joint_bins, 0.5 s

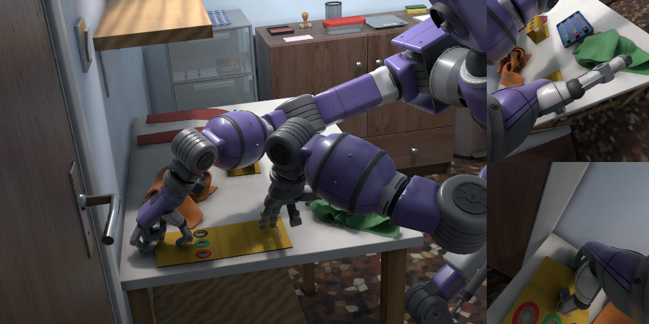R joints 109 16 -53 45 35 -76 41, 751 -190 779, -10 4 -99, 94 -33 -11, 28, tips 16 17 107, 16 76 107, 6 43 74, -10 40 66. L joints 111 13 -64 79 80 -94 -35, 542 -19 821, 4 33 -94, 10 94 33, 63, tips 123 -19 41, 21 -42 64, 7 -153 101, -17 -145 98. Torso joints 262. Base. Camera 984 797 1432, -35 -83 -43, -90 43 -8

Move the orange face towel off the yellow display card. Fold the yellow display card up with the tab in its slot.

128 128 128 128 128 128 128 83 128 128 128 128 130 128 128 128 128 128 128 128 133 124 129 109 129 126 111 169 128 128 128 128 128 128 126 128 130 128 128 128 128 128 128 128
